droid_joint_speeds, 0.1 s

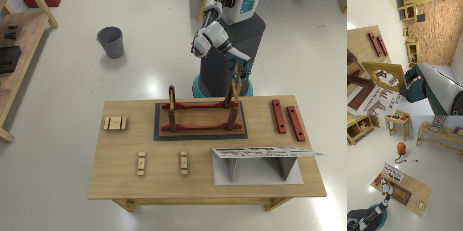R joints 78 41 66 -121 98 91, 621 -388 373, 64 -23 -73, 32 95 -1, 3, tips 15 34 124, 23 53 125, 6 52 125, -10 40 59, -21 38 54. Torso joints 258. Base. Camera 1126 -850 1156, -50 15 -85, 38 92 -6

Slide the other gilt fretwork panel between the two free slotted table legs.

[-0.12, 0.04, 0.07, 0.05, -0.05, 0.00, 1.00, 0.000, 0.000, 0.000, 0.000, 0.000, 0.000, 0.000, 0.000, 0.000, 0.000, 0.000, 0.000, 0.000, 0.000, 0.000, 0.000, 0.000, 0.000, 0.00]
